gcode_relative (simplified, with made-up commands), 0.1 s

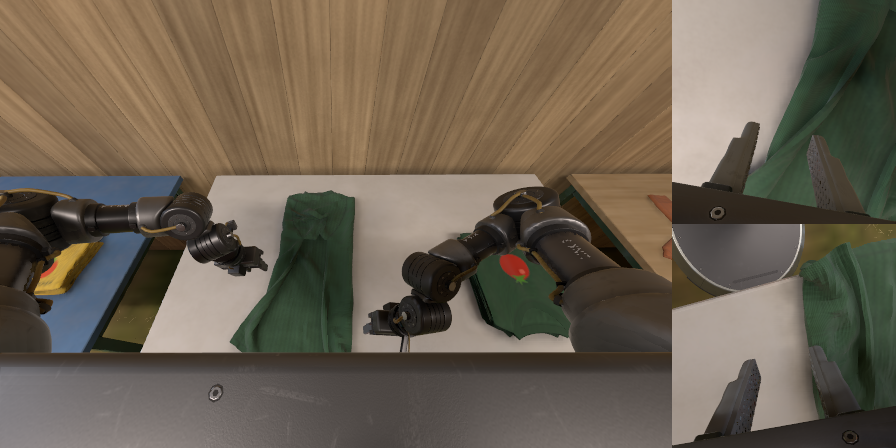R 233 -107 94, 2 32 -95, 0 95 32, 43. L 405 243 112, 15 -15 -98, -1 -99 15, 43. Base. Head 0 55. Camera 122 -1 750, 57 0 -82, 0 -100 0

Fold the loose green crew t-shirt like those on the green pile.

T1 G91 G1 X12.6 Y-11.5 Z2.0 A0.2 B-1.1 C-0.2 S42.8
T2 G91 G1 X-20.3 Y9.8 Z-1.6 A-0.9 B1.1 C-0.2 S42.5
